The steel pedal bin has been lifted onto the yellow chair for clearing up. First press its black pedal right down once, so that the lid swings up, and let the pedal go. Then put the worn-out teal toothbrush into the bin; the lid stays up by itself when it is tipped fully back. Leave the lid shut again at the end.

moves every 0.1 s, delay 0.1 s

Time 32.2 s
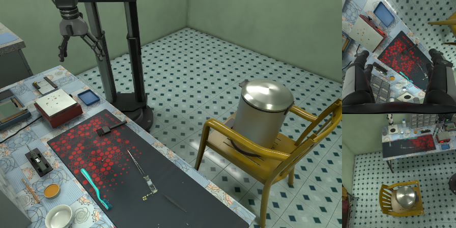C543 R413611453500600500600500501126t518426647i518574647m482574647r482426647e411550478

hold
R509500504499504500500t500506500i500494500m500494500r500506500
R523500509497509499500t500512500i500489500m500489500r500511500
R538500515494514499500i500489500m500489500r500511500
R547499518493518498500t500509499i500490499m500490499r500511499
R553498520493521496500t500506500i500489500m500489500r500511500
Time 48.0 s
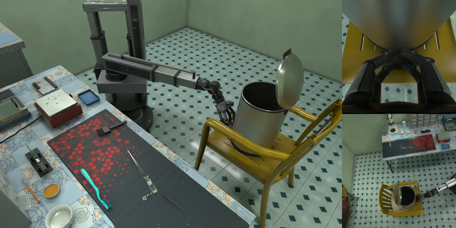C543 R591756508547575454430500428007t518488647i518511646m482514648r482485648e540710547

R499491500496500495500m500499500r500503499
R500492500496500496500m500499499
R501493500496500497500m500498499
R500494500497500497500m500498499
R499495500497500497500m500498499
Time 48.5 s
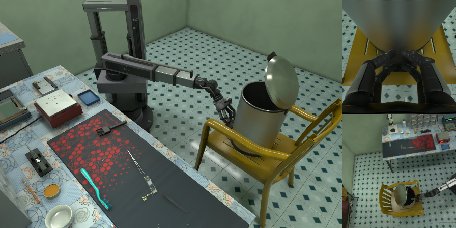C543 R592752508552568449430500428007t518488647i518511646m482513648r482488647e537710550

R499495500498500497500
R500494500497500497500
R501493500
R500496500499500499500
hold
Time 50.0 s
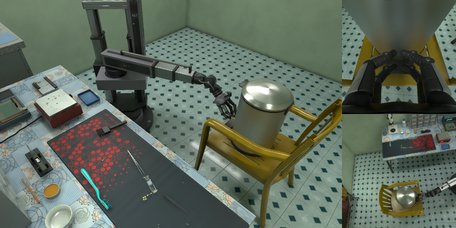C543 R592740508555564446430500428007t518488647i518511646m482512647r482488647e535701552

R500472500e498478502
R500473500e499478501
R500473500e499477501
R500474500e500478501
R500475500e500478500
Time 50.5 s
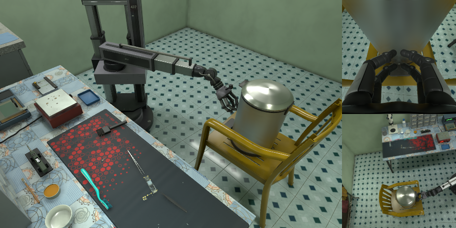C543 R592726508556562446430500428007t518488647i518511646m482512647r482488647e534688552

R500475500e500478500
R500474500e500477500
R500475500e500478500
R500475500e500478500
R500474500e500477501
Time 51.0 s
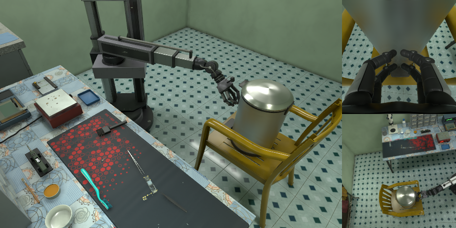C543 R592714508556563446430500428007t518488647i518511646m482512647r482488647e534676552

R500474500e500478501
R500473500e499477501
R500474500e499478501
R500474500e500477500
R500474500e500478500
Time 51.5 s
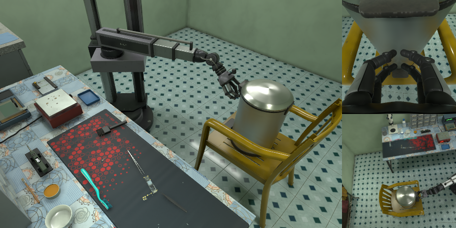C543 R592701508556562446430500428007t518488647i518511646m482512647r482488647e534663552

R500474500e500477500
R500475500e500478500
R500475500e500478500
R500473500e500477501
R500474500e499478501
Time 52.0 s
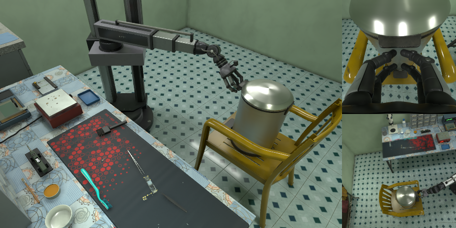C543 R592689508556562446430500428007t518488647i518511646m482512647r482488647e534651552

R500476500e500478500
R500479499e501478499
R500483499e502481498
R500489500e501488500
R500496500e500496501
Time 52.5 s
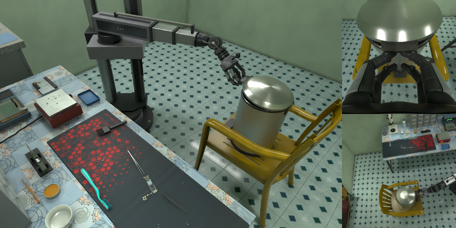C543 R592679508555564447430500428007t518488647i518511646m482512647r482488647e535640552

R500499500
Ri500501501
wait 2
R501497498499495499500
R502493496497490497500
R503489493495488495500
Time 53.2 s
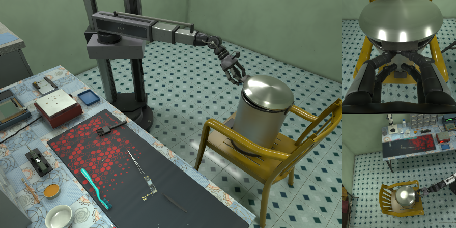C543 R592678508560562449435500424008t518488647i518512647m482512647r482488647e532640550

R505484492494488493500
R507479489493488490500i500500499
R510473487492489487500
R517469481491494486500
R525468475491498486500
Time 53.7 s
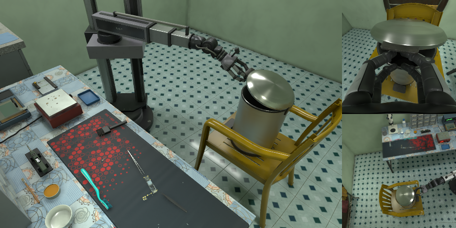C543 R597666501579542454450500414007t518488647i518511646m482512647r482488647e527640542

R533471469493500487500
R536476466495501489500
R537482464496501492500
R537487464496501495500i500501501
R536490465497501496500
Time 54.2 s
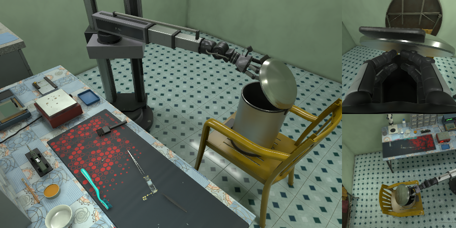C543 R616654483584523450449500414006t518488647i518510646m482512647r482488647e543640527

R535492467498502497500
R531493470499501497500i500503502
R528493473498501497500
R523494477
R518495482499501498500
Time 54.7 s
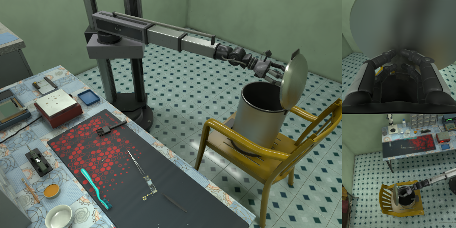C543 R632650468584517448447500415007t518488647i518511647m482512647r482488647e559640514

R516496483499501498500
R515496485
R510498491
hold
R500499501500500500500i500500499
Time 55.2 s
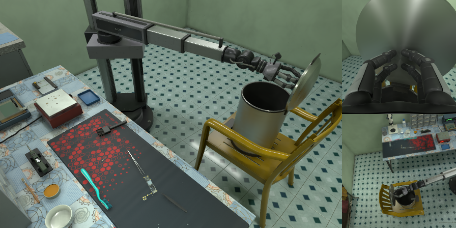C543 R638649462584514447446500416008t518488647i518512648m482512647r482488647e565640508

Ri500499499
R498500500t500498500i500501499m500502500r500498500
R486504498501501502500t500492500i500508500m500508500r500492500
R472508496502503503500t500487500i500513500m500513500r500487500
R459511494503504505500t500488500i500513500m500513500r500487500
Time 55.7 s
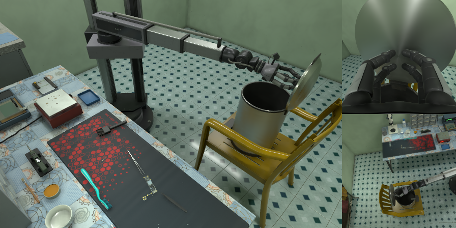C543 R632650462582517446445500417020t518481647i518518647m482517647r482482647e560640509

R451513492504504505500t500492500
R447514489504505506500
R447514488504505506500
R447513486504505505500
R448512485504504505500
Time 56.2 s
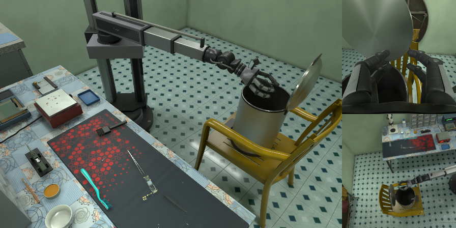C543 R604657456575528441438500421037t518474647i518526647m482526647r482474647e538640507

R448511482504503505500
R448510479503503504500
R451509476503503504500
R451509472503502504500
R455508468503502503500
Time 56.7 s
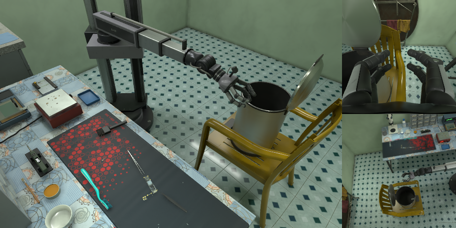C543 R577663444570537439435500424037t518473647i518526647m482526647r482473647e516640499

R456507465503502503500
R457507464502502503500
R458506463502502503500
R459506461502502502500
R461505461502501502500
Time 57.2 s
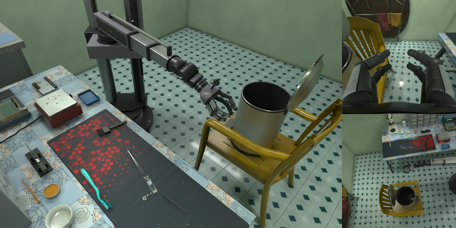C543 R555666425567543439432500426037t518473647i518526647m482526647r482473647e498640483

R460505461502501502500
R460505462502502502500
R460505462502502502500
R458505461502501502500
R457504464501501502500
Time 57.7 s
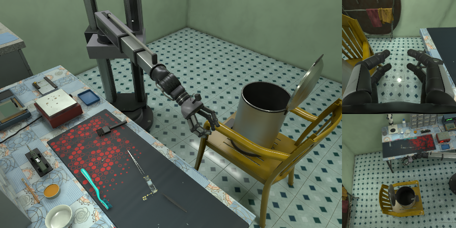C543 R533669405564547439431501428037t518473647i518526647m482526647r482473647e481640464

R456504465501502502500
R455503468501502502500
R452503470501502501500
R449503474501502501500
R450503478501501501500
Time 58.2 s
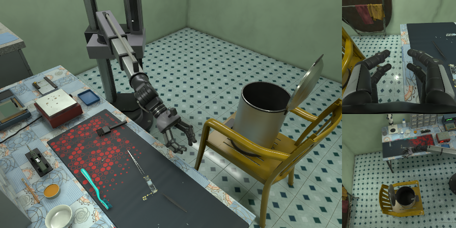C543 R508671388561550438429500430037t518473647i518526647m482526647r482473647e461640449

R448503479501501501500
R446502479501502501500
R447502481501502501500
R446502482501502501500
R447502483
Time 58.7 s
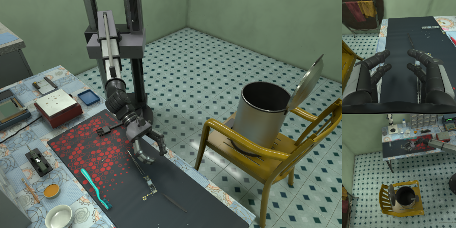C543 R479672378559552438427500432037t518473647i518526647m482526647r482473647e438640440

R446502483501501501500
R447502484500502501500
R445501485500502501500
R446501487
R445501488501501501500
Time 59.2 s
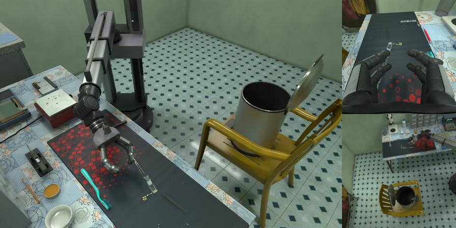C543 R450672370557553437426500433037t518473647i518526647m482526647r482473647e414640434

R446501490501502501500
R449501492
R458501494500501500500
R469501495
R483501497
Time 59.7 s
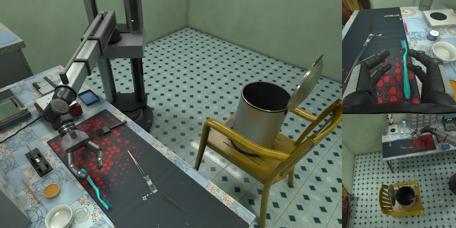C543 R427673366555554436424500435037t518473647i518526647m482526647r482473647e393640430

hold
R500500500
hold
R500501500t500503500i500498500m500497500r500503500
R501505498502500502500t500504499i500495499m500494499r500506499
R503510495505500504500t500502500i500498500m500498500r500502500
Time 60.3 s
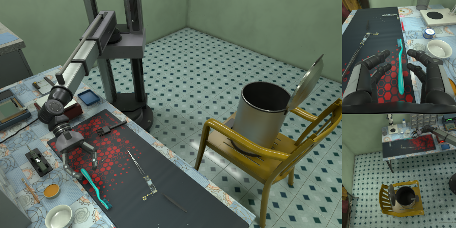C543 R425674365555555437424500435033t518476647i518525646m482524647r482476647e392640429

R504513494506500505500i500499500
R504513494506500505500r500499500
R505512495506500505500
R504511495505500505500
R502506497
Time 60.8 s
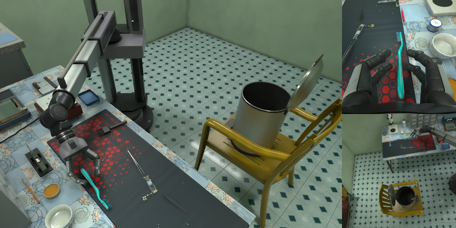C543 R427680362549565443424500435032t518476647i518524646m482524647r482476647e397640423

hold
R500500500
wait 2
R499501501501500500500
R499501502
R499502501501500501500
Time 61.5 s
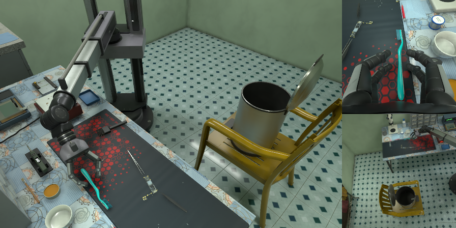C543 R427681363549567444424500435032t518476647i518524646m482524647r482476647e397640422

hold
R500502500501500501500
R500502500
R501502500501500501500
R501502500501500501500
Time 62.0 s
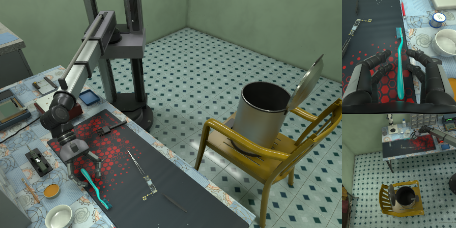C543 R427682363548568445424500435032t518476647i518524646m482524647r482476647e398640422

R500502500501500501500
R500502499501500501500
R500502499501500501500
R501502500
R501502500501500501500
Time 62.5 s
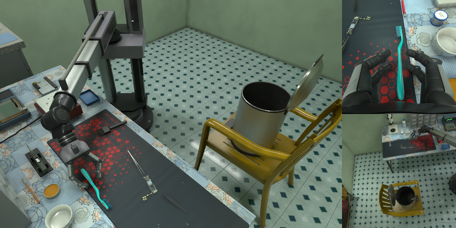C543 R427683362546570446424500435032t518476647i518524646m482524647r482476647e399640421

hold
R500500500500500500500
hold
Rm500499500
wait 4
Rt500503500i500498501m500496500r500502501
R500500500500500499500t500505500i500495500m500494500r500504500
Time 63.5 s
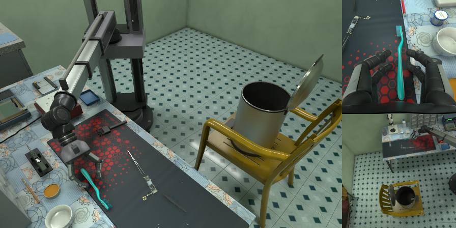C543 R427683363546570446424499435031t518476647i518524647m482524647r482476647e399640421

Rt500505500r500505500
Rt500505500i500494500m500494500r500506500
Rt500505500i500495500m500494500r500505500
Rt500505500i500495500m500494500r500505500
Rt500505500i500494500m500494500r500506500
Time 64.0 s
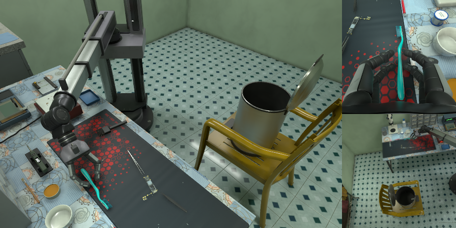C543 R427683363547570446424500435016t518485647i518516647m482516647r482483647e399640421

R500500500t500505500i500495500m500494500r500505500
Rt500505500i500495500m500494500r500505500
Rt500505500i500494500m500494500r500506500
Rt500505500i500494500m500499500r500501500
Rt500505500i500494500m500499499
